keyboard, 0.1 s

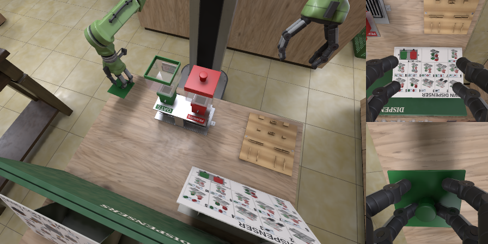R -319 668 509, -4 100 -5, 90 1 -44, 37, tips 18 -26 146, 18 26 146, -18 15 147, -18 -18 149. L 320 388 370, -17 88 -45, 93 0 -36, 70, tips 19 43 146, 18 -43 146, -18 -43 147, -18 43 147. Base. Camera 1575, -3 91 40, 100 4 0

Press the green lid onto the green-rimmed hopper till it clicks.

R> d11 r20 s4 L> x1
